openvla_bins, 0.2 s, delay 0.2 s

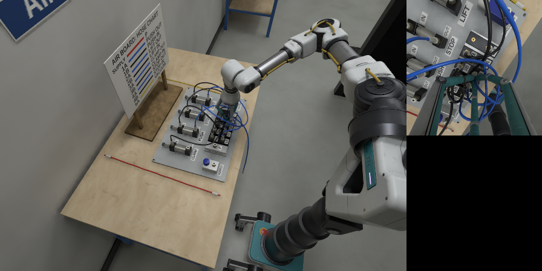R 117 -80 1126, 1 56 83, 94 27 -19, 4, tips 0 -6 199, 6 7 200, -7 6 200. Base. Camera 1841, -1 -56 -83

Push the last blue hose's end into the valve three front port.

128 129 131 128 128 128 0 128 131 127 125 126 126 131 126 126 128 128 128
